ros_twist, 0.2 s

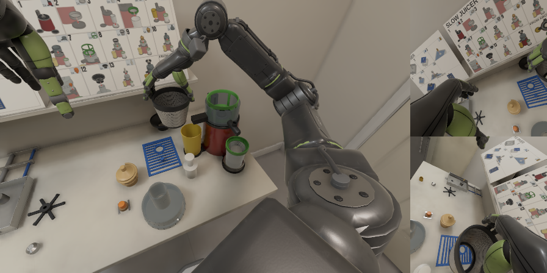R 460 -243 334, 2 2 -100, 70 71 3, 96, tips 3 -10 121, 21 118 117, 2 109 122, -16 106 119, -29 114 95. L 426 -25 454, 0 0 -100, -100 0 0, 96, tips 15 12 123, 21 -106 124, 4 -106 125, -13 -107 122, -28 -104 102. Base. Head -40 46. Camera 85 -54 604, 53 -45 -72, -64 -77 0

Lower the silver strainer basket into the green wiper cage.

right_twist: {linear: {x: -0.015, y: -0.217, z: 0.090}, angular: {x: -0.01, y: 0.01, z: -0.06}}
right_gripper: {position: 0.094}
right_thumb: {thumb_x: 0.000, thumb_y: 0.000, thumb_z: 0.000}
right_index: {index_x: 0.000, index_y: 0.000, index_z: 0.000}
right_middle: {middle_x: 0.000, middle_y: 0.000, middle_z: 0.000}
right_ring: {ring_x: 0.000, ring_y: 0.000, ring_z: 0.000}
right_little: {little_x: 0.000, little_y: 0.000, little_z: 0.000}
left_twist: {linear: {x: 0.000, y: 0.000, z: 0.000}, angular: {x: 0.00, y: 0.00, z: 0.00}}
left_gripper: {position: 0.096}
left_thumb: {thumb_x: 0.000, thumb_y: 0.000, thumb_z: 0.000}
left_index: {index_x: 0.000, index_y: 0.000, index_z: 0.000}
left_middle: {middle_x: 0.000, middle_y: 0.000, middle_z: 0.000}
left_ring: {ring_x: 0.000, ring_y: 0.000, ring_z: 0.000}
left_little: {little_x: 0.000, little_y: 0.000, little_z: 0.000}
cmd_vel: {linear: {x: 0.000, y: 0.000}, angular: {z: 0.00}}
head: {pan: 0.00, tilt: 0.00}
